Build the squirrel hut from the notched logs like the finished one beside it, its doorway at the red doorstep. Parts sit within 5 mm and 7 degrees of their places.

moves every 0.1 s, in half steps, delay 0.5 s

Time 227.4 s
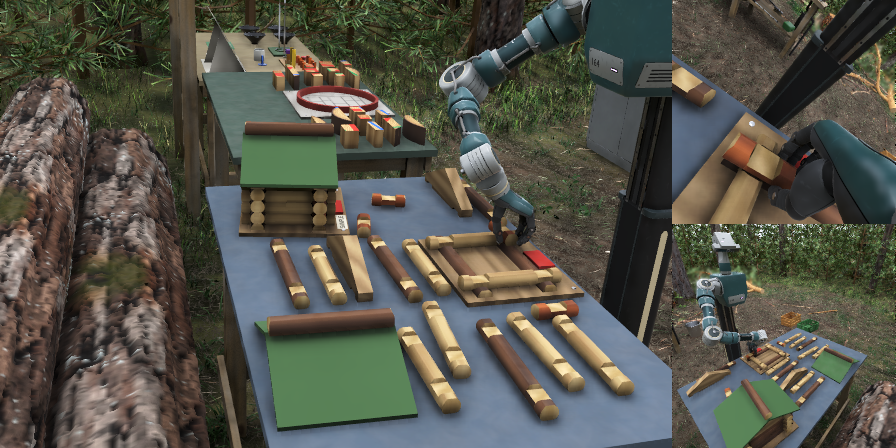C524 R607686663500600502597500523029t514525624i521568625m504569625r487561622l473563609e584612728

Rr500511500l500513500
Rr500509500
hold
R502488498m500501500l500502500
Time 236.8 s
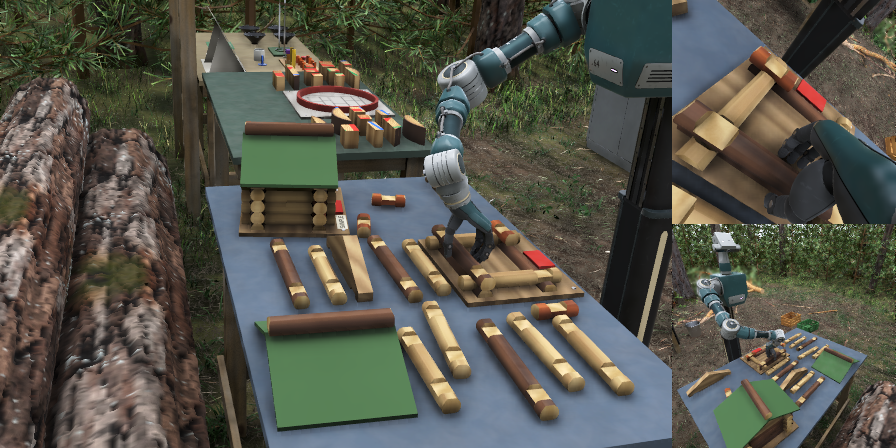C524 R576685638483599495595517527047t515516624i521578626m504578626r487578622l472579610e579606703

R480448549502528498500
R473460558500534498500e489480576
R473472562500538496500e493482575
R473478562501538496500
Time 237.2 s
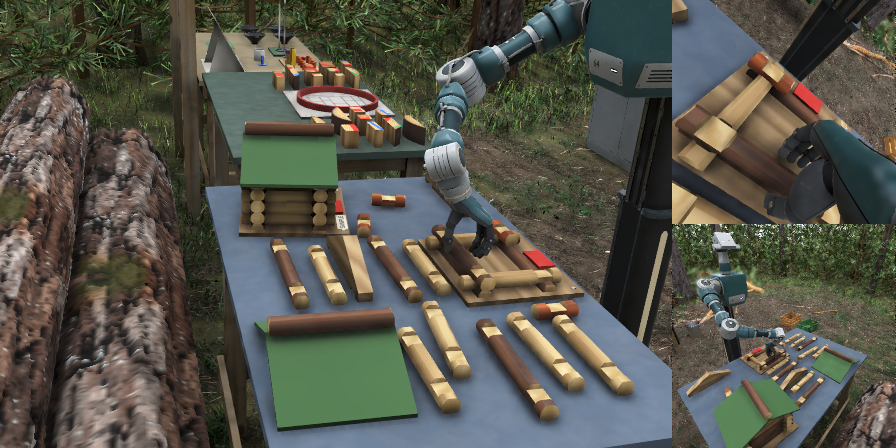C524 R576680638483598495595517526049t515515624i521578626m504579626r487579622l472582610e578605704

R473484562501538496500
R473486562500538496500
R473490562500538496500
R473492562500538498500
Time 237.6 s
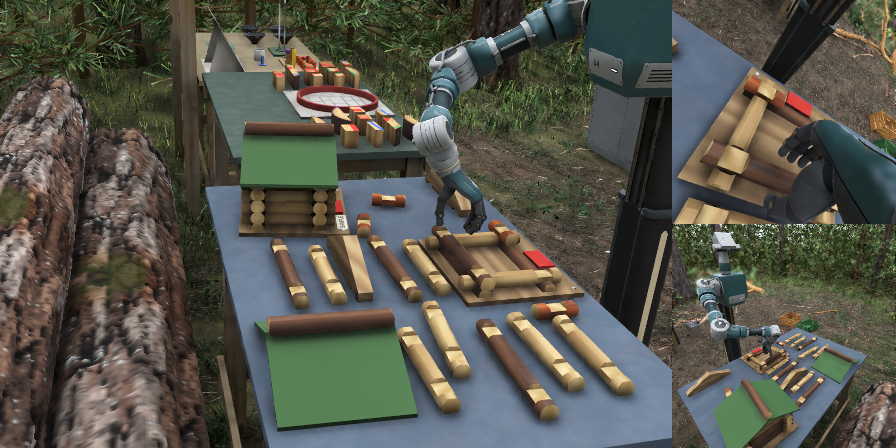C524 R571670649484599499599516506049t515515624i521579626m504579626r487579622l472582610e575600717

R473494562500538498500
R471494562498538498500
R473496562498536496500
R471498562498536496500e521484556
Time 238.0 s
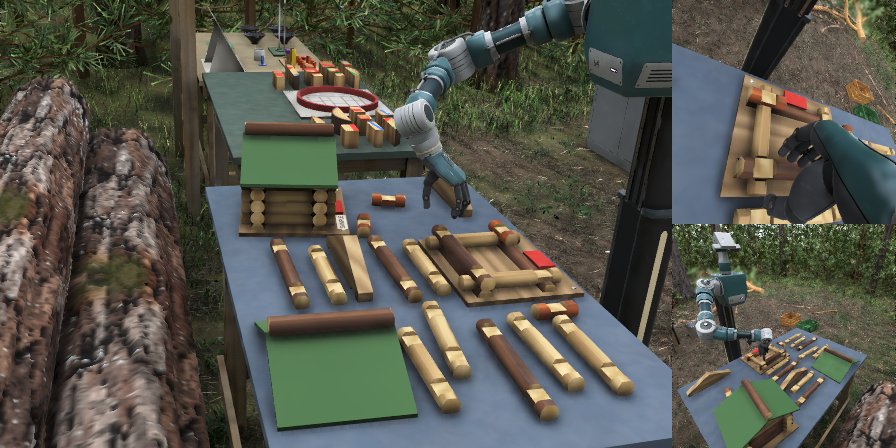C524 R565667662488599503597513478049t515515624i521579626m504579626r487579622l472582610e576598733

R471498562498538498500
R471500562500538498500
R473502562498538498500
R473504562498538498500
